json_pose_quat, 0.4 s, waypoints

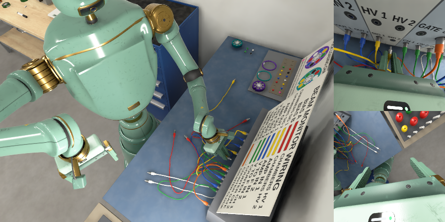R 419 -224 405, 0 0 -100, 0 -100 0, 110. L 524 219 67, 51 20 -83, 36 -93 0, 11. Base. Camera 749 -115 993, -52 23 -82, 55 83 -11
{"right": {"position": [0.419, -0.224, 0.405], "rotation": [0.000, -1.000, 0.000, 0.001], "gripper": 0.110}, "left": {"position": [0.524, 0.219, 0.067], "rotation": [0.054, -0.941, -0.177, -0.283], "gripper": 0.011}, "base": [0.000, 0.000, 0.000]}

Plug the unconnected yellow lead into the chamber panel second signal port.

{"right": {"position": [0.419, -0.223, 0.405]}, "left": {"position": [0.527, 0.220, 0.068], "gripper": 0.000}}
